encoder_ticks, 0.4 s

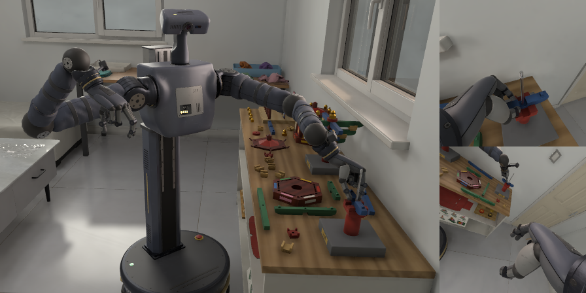R joints -18 76 63 121 108 -98 -6, 340 -401 334, 0 0 -100, 82 57 1, 73, tips 15 3 124, 24 91 126, 6 91 126, -10 40 66, -22 39 59. L joints 81 19 -84 58 37 -68 113, 789 155 151, 41 -27 -87, -58 -81 -3, 5, tips 16 -33 124, 16 -60 125, 7 -45 63, -10 -43 56, -22 -42 51. Torso joints 618. Base. Camera 1364 -833 694, -73 58 -35, 61 79 3
1847,2912,2764,3421,3273,932,1977,73,15,3,124,24,91,126,6,91,126,-10,40,66,-22,39,59,2972,2259,1094,2711,2472,1271,3331,5,16,-33,124,16,-60,125,7,-45,63,-10,-43,56,-22,-42,51,618,0,0,2048

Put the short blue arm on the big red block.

1847,2913,2763,3420,3273,933,1977,73,15,2,124,24,91,126,6,91,126,-10,40,66,-21,39,59,2970,2258,1094,2709,2471,1273,3332,5,16,-32,124,16,-60,125,7,-45,63,-10,-43,55,-22,-42,51,618,0,0,2048
